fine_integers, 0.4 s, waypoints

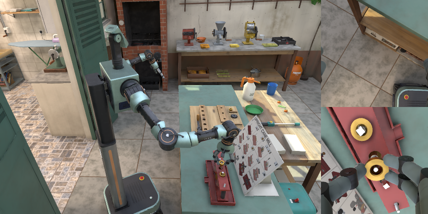R 426 -616 172, -4 3 -100, -66 75 5, 21, tips 0 -19 144, 12 19 146, -12 20 146. L 542 488 253, 44 0 -90, 0 -100 0, 126, tips 0 75 145, 12 -74 147, -12 -74 147. Base. Camera -217 -1284 1100, 33 78 -53, 91 -41 -4
42626,-61604,17166,11038,-29113,-618,2084,0,-1853,14427,1152,1899,14593,-1151,1985,14591,54202,48808,25325,30590,6,7069,12610,0,7513,14545,1151,-7406,14654,-1151,-7406,14654,0,0,0

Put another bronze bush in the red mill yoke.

42599,-61586,16126,11031,-29114,-607,584,0,1001,12995,1151,-851,13305,-1152,-663,13400,54183,48819,25327,30590,3,7081,12610,0,7514,14544,1152,-7408,14653,-1151,-7408,14653,19,5,-1
